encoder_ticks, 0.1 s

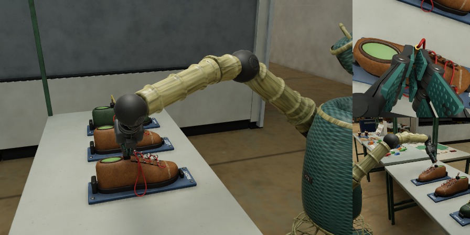R joints 131 -14 39 54 -56 -99 118, 875 74 996, 15 -62 -77, -98 -22 -1, 6. Torso joints 366. Camera 767 969 1426, -6 -94 -35, -100 7 -1
3543,1893,2487,2660,1410,927,3386,6,366

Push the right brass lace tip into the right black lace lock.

3538,1892,2484,2660,1410,931,3388,0,366
